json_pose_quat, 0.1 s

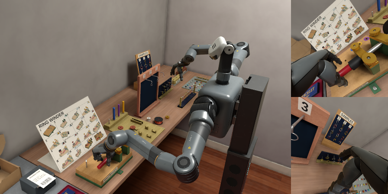R 503 -499 215, 1 1 -100, 86 -50 0, 96, tips 17 -11 122, 29 104 124, 6 105 125, -13 40 67. L 477 443 92, -1 -2 -100, -100 3 0, 35, tips 17 -15 126, 27 -85 128, 6 -48 101, -13 -42 60. Base. Camera -244 1338 1069, 43 -77 -47, -87 -50 4
{"right": {"position": [0.503, -0.499, 0.215], "rotation": [0.000, -0.867, -0.499, -0.005], "gripper": 0.096, "thumb": [0.017, -0.011, 0.122], "index": [0.029, 0.104, 0.124], "middle": [0.006, 0.105, 0.125], "ring": [-0.013, 0.040, 0.067]}, "left": {"position": [0.477, 0.443, 0.092], "rotation": [0.008, 0.698, -0.716, 0.005], "gripper": 0.035, "thumb": [0.017, -0.015, 0.126], "index": [0.027, -0.085, 0.128], "middle": [0.006, -0.048, 0.101], "ring": [-0.013, -0.042, 0.060]}, "base": [0.000, 0.000, 0.000]}

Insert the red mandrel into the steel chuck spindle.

{"right": {"position": [0.501, -0.500, 0.215], "rotation": [0.000, -0.867, -0.499, -0.006], "thumb": [0.017, -0.010, 0.122], "ring": [-0.013, 0.040, 0.066]}, "left": {"position": [0.474, 0.442, 0.094], "rotation": [0.007, 0.699, -0.715, 0.004], "gripper": 0.066, "thumb": [0.017, 0.011, 0.123], "index": [0.029, -0.105, 0.124], "middle": [0.006, -0.044, 0.080], "ring": [-0.013, -0.040, 0.066]}}
